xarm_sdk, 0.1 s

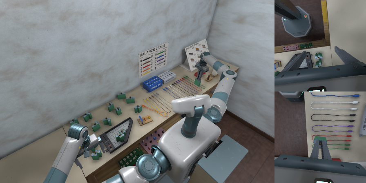R 493 -804 139, 0 1 -100, 99 -14 0, 11. L 343 419 257, 0 0 -100, 0 100 0, 128. Base. Camera -139 413 1093, 61 -43 -66, -60 -80 -5
right.set_servo_cartesian([493.0, -804.4, 138.6, 179.8, -0.4, 82.2])
right.set_gripper_position(72)
left.set_servo_cartesian([343.0, 418.5, 257.2, 179.9, -0.1, -180.0])
left.set_gripper_position(850)
base.move(0.0, 0.0, 0.0)

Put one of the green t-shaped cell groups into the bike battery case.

right.set_servo_cartesian([497.8, -762.1, 183.1, 180.2, -0.1, 78.1])
right.set_gripper_position(0)
left.set_servo_cartesian([343.1, 418.7, 257.0, 180.0, -0.1, -180.0])
